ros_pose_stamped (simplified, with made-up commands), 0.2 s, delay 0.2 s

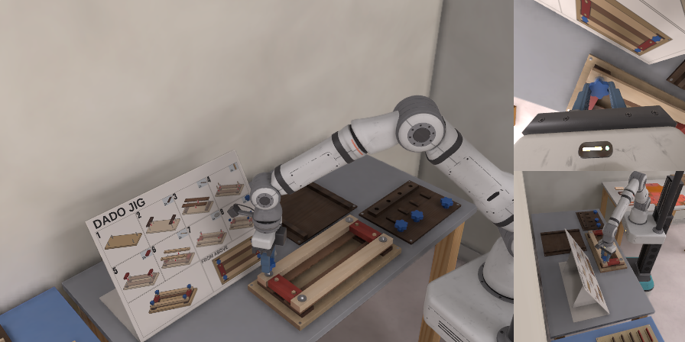R 404 505 942, 0 0 -100, 68 -73 0, 33. Base. Camera -525 1032 1922, 73 -40 -55, -50 -87 -4
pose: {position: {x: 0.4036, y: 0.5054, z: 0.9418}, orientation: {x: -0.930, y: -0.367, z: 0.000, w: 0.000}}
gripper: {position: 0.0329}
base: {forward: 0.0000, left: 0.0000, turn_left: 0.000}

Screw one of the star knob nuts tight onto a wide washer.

pose: {position: {x: 0.4033, y: 0.5050, z: 0.9326}, orientation: {x: -0.930, y: -0.367, z: 0.000, w: 0.000}}
gripper: {position: 0.0000}
base: {forward: -0.0002, left: 0.0000, turn_left: 0.000}
